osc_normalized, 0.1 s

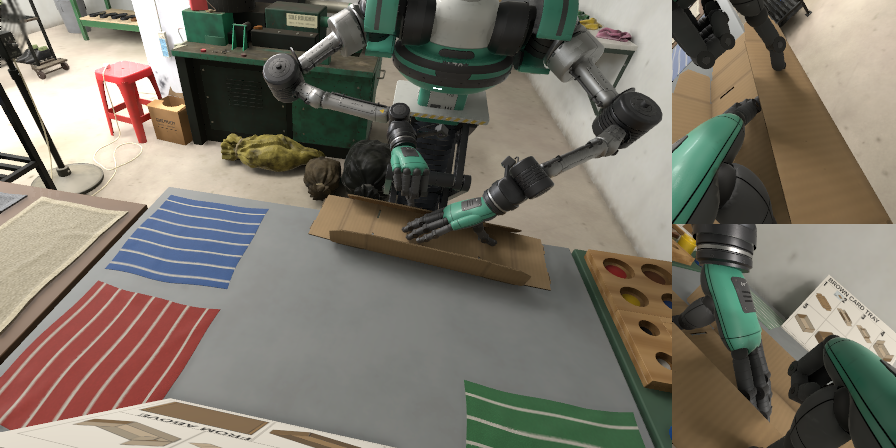R 474 -53 860, 47 13 -87, 84 25 49, 30, tips 22 -4 123, 21 42 64, 5 40 64, -10 37 58, -28 36 54. L 492 45 792, 2 4 -100, 2 100 4, 96, tips 15 37 105, 26 -144 96, 9 -156 99, -18 -145 97, -38 -124 85. Base. Camera 1157 -123 1357, -75 -12 -65, -19 98 5

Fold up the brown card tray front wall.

[0.000, 0.000, 0.000, 0.000, 0.000, 0.000, 0.69, 0.000, 0.000, 0.000, 0.000, 0.000, 0.000, 0.000, 0.000, 0.000, 0.000, 0.000, 0.000, 0.000, 0.000, 0.000, 0.000, 0.000, 0.000, 0.000, 0.000, 0.000, -1.00, 0.000, 0.000, 0.000, 0.000, 0.000, 0.000, 0.000, 0.000, 0.000, 0.000, 0.000, 0.000, 0.000, 0.000, 0.000, 0.000, 0.000, 0.000]
